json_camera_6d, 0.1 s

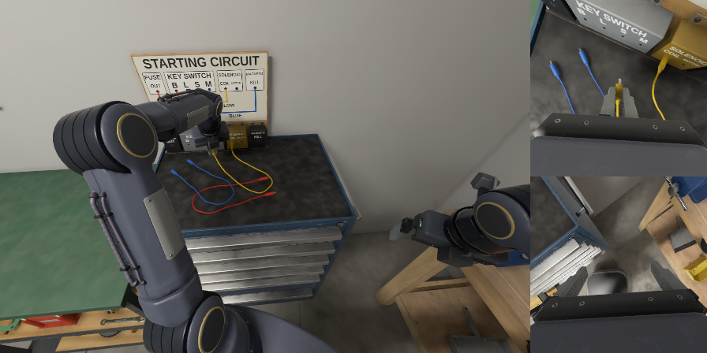R 332 143 438, 15 45 88, 91 30 -30, 110. L -187 -93 762, -14 45 88, 92 -28 29, 10. Base. Head 25 45. Camera 560, 0 -71 -71
{"right": {"position": [0.332, 0.143, 0.438], "rotation": [0.397, -0.844, 0.360, 0.906, 0.298, -0.301], "gripper": 0.110}, "left": {"position": [-0.187, -0.093, 0.762], "rotation": [-0.376, -0.850, 0.370, 0.916, -0.281, 0.286], "gripper": 0.010}, "base": [0.000, 0.000, 0.000], "head": [0.442, 0.785]}

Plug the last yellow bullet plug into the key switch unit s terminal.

{"right": {"position": [0.332, 0.143, 0.439], "rotation": [0.398, -0.844, 0.360, 0.906, 0.298, -0.302], "gripper": 0.110}, "left": {"position": [-0.211, -0.094, 0.786], "rotation": [-0.140, -0.897, 0.419, 0.989, -0.104, 0.109], "gripper": 0.000}, "base": [0.000, 0.000, 0.000], "head": [0.442, 0.785]}
